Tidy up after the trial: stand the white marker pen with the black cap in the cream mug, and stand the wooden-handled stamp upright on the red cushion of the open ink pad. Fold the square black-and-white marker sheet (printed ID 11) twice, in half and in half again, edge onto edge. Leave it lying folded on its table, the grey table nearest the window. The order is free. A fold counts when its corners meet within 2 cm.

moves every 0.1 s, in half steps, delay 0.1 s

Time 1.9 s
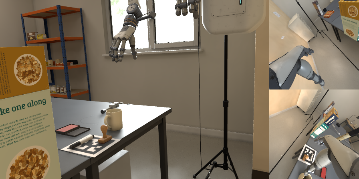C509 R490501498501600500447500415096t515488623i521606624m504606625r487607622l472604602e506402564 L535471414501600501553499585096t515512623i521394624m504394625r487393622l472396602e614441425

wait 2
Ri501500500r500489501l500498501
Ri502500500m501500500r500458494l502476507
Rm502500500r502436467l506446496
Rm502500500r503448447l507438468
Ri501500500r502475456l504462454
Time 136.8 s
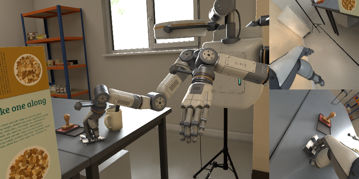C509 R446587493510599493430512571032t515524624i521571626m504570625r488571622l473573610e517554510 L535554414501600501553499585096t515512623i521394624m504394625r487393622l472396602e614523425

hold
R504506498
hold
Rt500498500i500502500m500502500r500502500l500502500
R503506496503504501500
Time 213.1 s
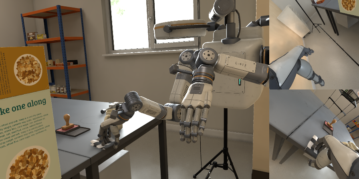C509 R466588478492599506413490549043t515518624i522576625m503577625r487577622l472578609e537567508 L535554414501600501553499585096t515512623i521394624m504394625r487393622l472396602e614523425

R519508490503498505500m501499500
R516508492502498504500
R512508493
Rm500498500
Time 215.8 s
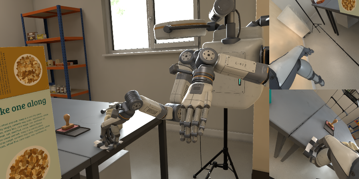C509 R467588477495600503412494548021t515528624i521564625m504565625r487566622l473568609e537567508 L535554414501600501553499585096t515512623i521394624m504394625r487393622l472396602e614523425

R504506498i500506501
R505506497t500495500i500509500m500506500r500505500l500505500
R508506498500500500500i500509500m500506500
R508508498502500504500t500495500i500510500m500508500r500505500l500505500
R509508495507500510500t500496500i500508500m500507500
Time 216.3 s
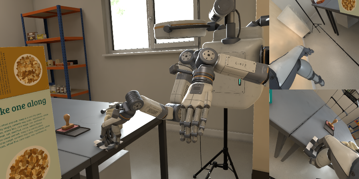C509 R468588477494600504412493548032t515524624i521572625m504571625r487571622l473573610e538567508 L535554414501600501553499585096t515512623i521394624m504394625r487393622l472396602e614523425

R509510495510500515500t500495500i501509500m500508501r500505500l500505500
R509510495510500519500m500506501
R509510495511500521500i501503500
R507510496514500522500i500497500
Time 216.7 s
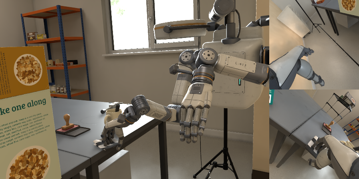C509 R469589476482598511414479547046t515519624i521581625m504579625r487576622l473578610e541569510 L535554414501600501553499585096t515512623i521394624m504394625r487393622l472396602e614523425

R504510498513500520500i499495500
R502506499i499495500m501499500
Rm501498500
Ri500498500m501497500
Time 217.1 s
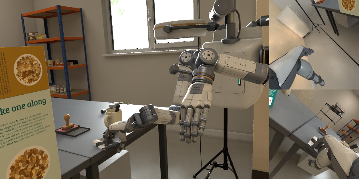C509 R469590476471594517417466545044t515518624i521577625m504579626r487576622l473578610e543570511 L535554414501600501553499585096t515512623i521394624m504394625r487393622l472396602e614523425

Rm500497500
Rm500499500r500496500l500496500
Rt500505500i500497500m500498500
R498502501499500498500t500503500i500496500m500494500
R496500502497500495500
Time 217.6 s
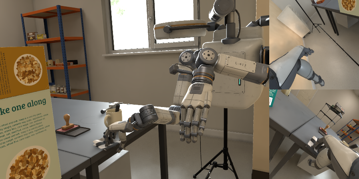C509 R469590476471594517417466545039t515521624i521574625m504577626r487573622l473575610e543570511 L535554414501600501553499585096t515512623i521394624m504394625r487393622l472396602e614523425

R495498503496500493500t500503500i500495500r500498500l500498500
R495500503495500491500i500497500m500494500
R495500503493500488500t500504499m500498499r500496500l500496500
R495498503492500484500t500501500i500499500m500498500r500498500l500499500
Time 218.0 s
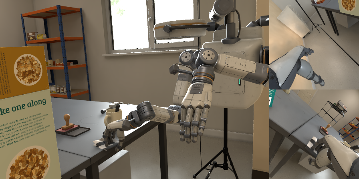C509 R468589477477596514415473546032t515524624i521570625m504573626r487570622l472572610e541570510 L535554414501600501553499585096t515512623i521394624m504394625r487393622l472396602e614523425

R495500503492500484500t500501500i500499500r500495500l500495500
Rt500505499i500497499m500498499
Rt500499500i501500500m500499500r500499500l500499500
Rt500503500i500498500m500499500r500499500l500499500
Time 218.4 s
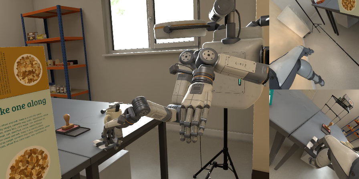C509 R468589477483598510414480547029t515526624i521569625m504571625r487566622l472569610e540569509 L535554414501600501553499585096t515512623i521394624m504394625r487393622l472396602e614523425

Rt500506499i500496500m500498500
Rt501510498i500495499m500497499
Rt501510498i500494499m500496500r500498500l500498500
Rt501508498
R500504500499500498500
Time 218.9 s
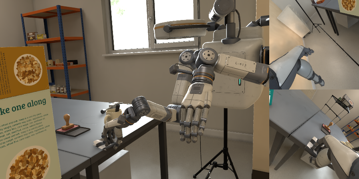C509 R468589477483598510414480547023t515530623i521567625m504569625r487565622l472567610e540569509 L535554414501600501553499585096t515512623i521394624m504394625r487393622l472396602e614523425

Rt500505499r500498500l500498500
R501504502498500496500t500501500i500498500
R499504503494500489500t500500501m500499500
R496502502490500481500t500503500i500497500
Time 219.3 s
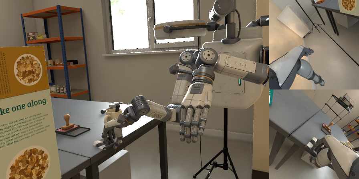C509 R468588477486599508413484547022t515530624i521566625m504568625r488563622l472565610e540568509 L535554414501600501553499585096t515512623i521394624m504394625r487393622l472396602e614523425

R496500502489500479500m500498500r500499500l500499500
R495502503490500481500t500507498i500495499m500497499l500498500
R496504502493500486500t501507498r500498500
R497504504t501509498i500494499m500497500
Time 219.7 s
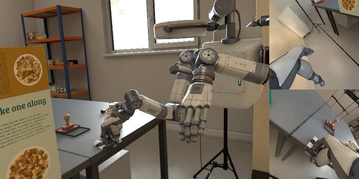C509 R467587477499600501412498548019t514531624i521565625m505566624r488561622l472563610e537566507 L535554414501600501553499585096t515512623i521394624m504394625r487393622l472396602e614523425

R496506502i500493498m500498500
R496506502501500502500t502509498
Rm500498500r500499500l500499500
R501506502503500501500t502508498
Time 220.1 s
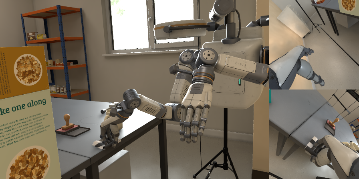C509 R467588477498600501412498548015t514533623i521563625m505563624r488560622l472563610e537566507 L535554414501600501553499585096t515512623i521394624m504394625r487393622l472396602e614523425

Rt502507498
Rt502506498i499495499r500499500l500499500
Rt501505499m499500500
Rt501504499i500496499
R496504502499500498500t501503499m500501500
R490502507498500496500t501503500i500497500
